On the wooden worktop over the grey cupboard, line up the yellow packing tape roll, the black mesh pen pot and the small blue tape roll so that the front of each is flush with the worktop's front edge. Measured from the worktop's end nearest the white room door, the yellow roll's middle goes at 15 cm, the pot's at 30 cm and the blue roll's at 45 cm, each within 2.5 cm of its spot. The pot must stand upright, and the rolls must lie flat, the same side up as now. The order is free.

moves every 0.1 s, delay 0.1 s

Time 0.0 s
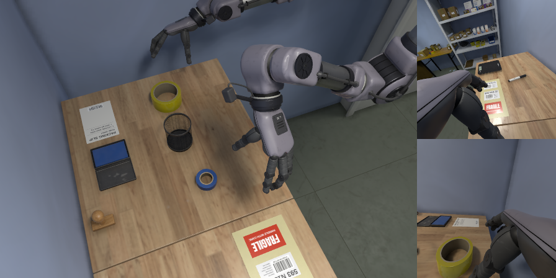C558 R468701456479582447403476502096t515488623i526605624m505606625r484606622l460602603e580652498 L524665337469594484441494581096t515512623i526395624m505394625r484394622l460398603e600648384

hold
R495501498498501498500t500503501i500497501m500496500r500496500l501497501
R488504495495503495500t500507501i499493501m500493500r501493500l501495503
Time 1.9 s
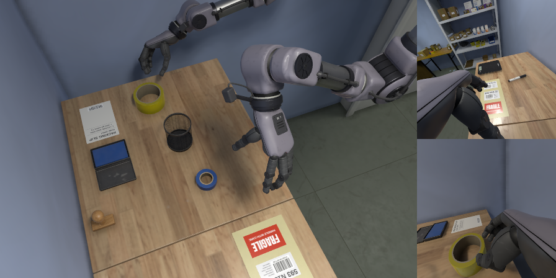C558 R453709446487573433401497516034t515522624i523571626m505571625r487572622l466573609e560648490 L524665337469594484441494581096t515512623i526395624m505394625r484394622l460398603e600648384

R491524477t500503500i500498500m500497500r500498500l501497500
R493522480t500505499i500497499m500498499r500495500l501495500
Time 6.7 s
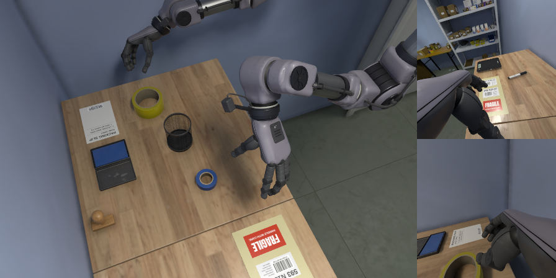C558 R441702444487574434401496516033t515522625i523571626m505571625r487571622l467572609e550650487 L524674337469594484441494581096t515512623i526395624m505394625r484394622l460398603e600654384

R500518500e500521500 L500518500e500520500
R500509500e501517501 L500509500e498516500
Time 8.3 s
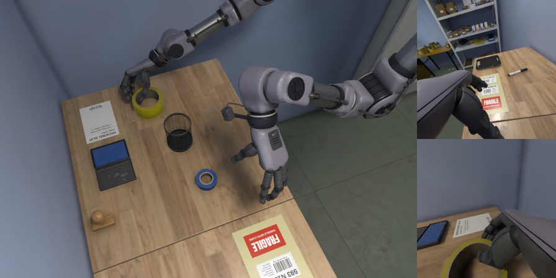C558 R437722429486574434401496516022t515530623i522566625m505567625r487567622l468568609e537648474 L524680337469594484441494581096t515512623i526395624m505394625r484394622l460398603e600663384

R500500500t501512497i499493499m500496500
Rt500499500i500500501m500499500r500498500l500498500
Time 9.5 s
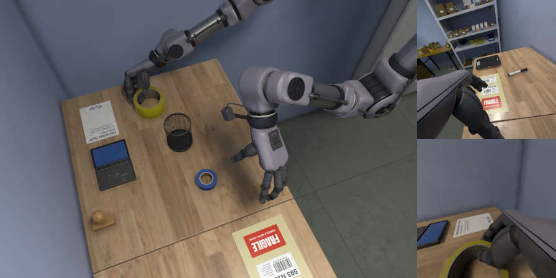C558 R437722429486574434401496516011t515528624i521553626m505554625r489552622l470554610e536647474 L524680337469594484441494581096t515512623i526395624m505394625r484394622l460398603e600663384

Rt503532488i499485492m500494496
Rt505539482i498479489m500490495
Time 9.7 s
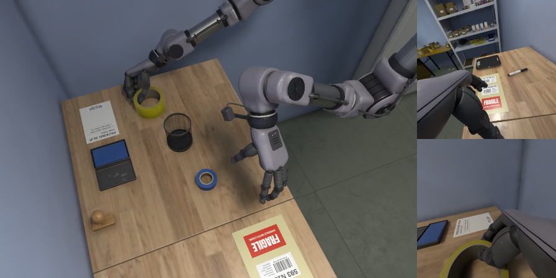C558 R437722429487574434401496516008t515529624i521552625m505553625r489551622l471552610e536647474 L524680337469594484441494581096t515512623i526395624m505394625r484394622l460398603e600663384

Rr501492496
Ri498476488m500488494r501491496l500499500
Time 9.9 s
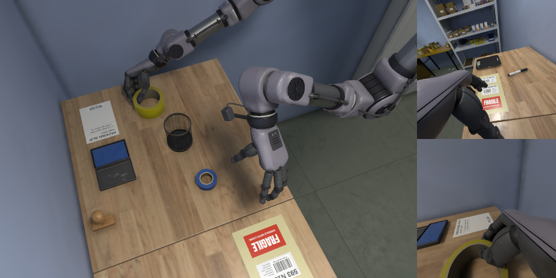C558 R437722429487574434401496516005t514533623i521552625m505553624r489551623l471549610e536647474 L524680337469594484441494581096t515512623i526395624m505394625r484394622l460398603e600663384

hold
Rt506537482m500489495r501493497
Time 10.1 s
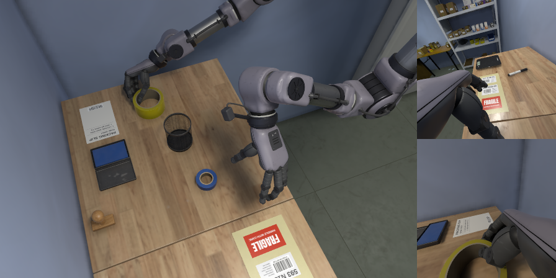C558 R437722429486574434401496516005t515532624i521552625m505552624r489549622l472549610e536647474 L524680337469594484441494581096t515512623i526395624m505394625r484394622l460398603e600663384

R501499500i498477488
R506492501
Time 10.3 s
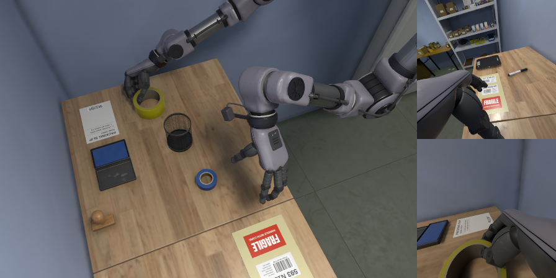C558 R437722429486574434401496516005t515532624i521552625m505552624r489548622l472549610e536647474 L524680337469594484441494581096t515512623i526395624m505394625r484394622l460398603e600663384

R513484504
R527483508
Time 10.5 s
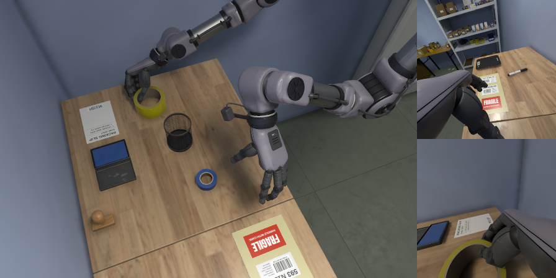C558 R439719430486574434401496516005t515532624i521552625m505552625r489548622l472549610e539650475 L524680337469594484441494581096t515512623i526395624m505394625r484394622l460398603e600663384

R538485512
R545491514
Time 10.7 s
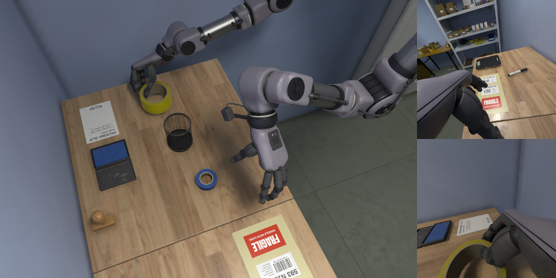C558 R443716431486574434401496516005t515532624i521552625m505552625r489548622l472549610e549656477 L524680337469594484441494581096t515512623i526395624m505394625r484394622l460398603e600663384

R546497514
R546500513
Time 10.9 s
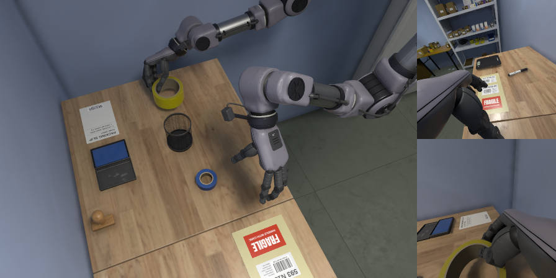C558 R456714435486574434401496516005t515532624i521552625m505552625r489548622l472549610e562662481 L524680337469594484441494581096t515512623i526395624m505394625r484394622l460398603e600663384

R547500514
R547500514499499499500
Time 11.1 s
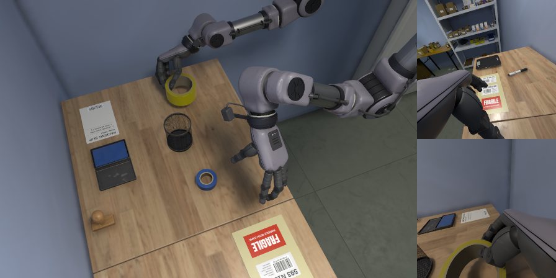C558 R466714439486574434401496516005t515532624i521552625m505552625r489548622l472549610e573665484 L524680337469594484441494581096t515512623i526395624m505394625r484394622l460398603e600663384

R548500514
R546504513
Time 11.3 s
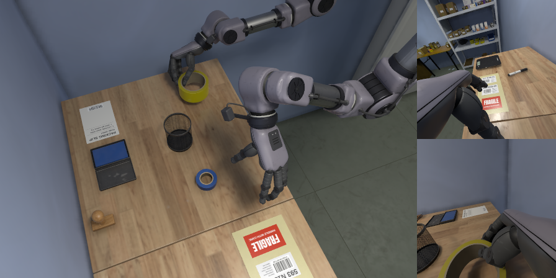C558 R477714442487574434401497516005t515532624i521552625m505552625r489548622l472549610e583667486 L524680337469594484441494581096t515512623i526395624m505394625r484394622l460398603e600663384

R541508512
R532512510
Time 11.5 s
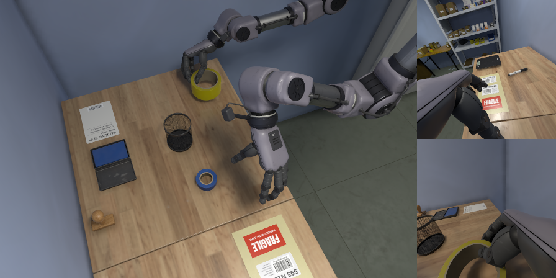C558 R487715445487574434401497516005t515532624i521552625m505552625r489548622l472549610e594667489 L524680337469594484441494581096t515512623i526395624m505394625r484394622l460398603e600663384

R521516506
R511513503
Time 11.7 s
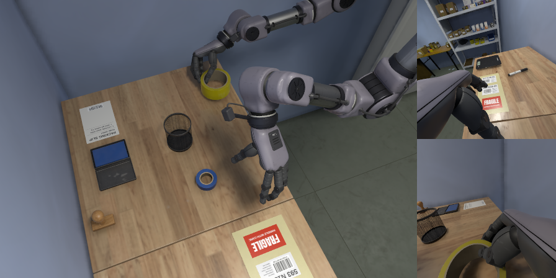C558 R493718447487574434401497516005t515532624i521552625m505552625r489548622l472549610e601666491 L524680337469594484441494581096t515512623i526395624m505394625r484394622l460398603e600663384

R506509501
R502504501
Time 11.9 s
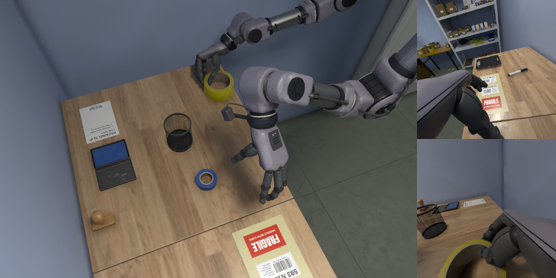C558 R495721447487574434401497516005t515532624i521552625m505552625r489548622l472549610e603666492 L524680337469594484441494581096t515512623i526395624m505394625r484394622l460398603e600663384

hold
hold
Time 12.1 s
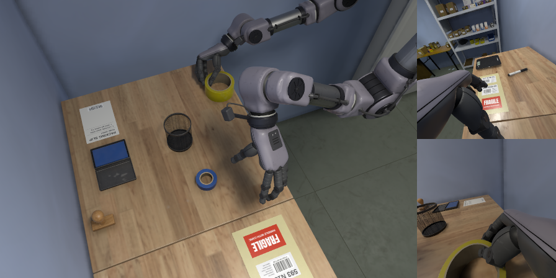C558 R496722448487574434401497516005t515532624i521552625m505552625r489548622l472549610e603666492 L524680337469594484441494581096t515512623i526395624m505394625r484394622l460398603e600663384

hold
Lm500501500
Lm500515500r501508501l500501501
Lm500547485r503538496l504520506
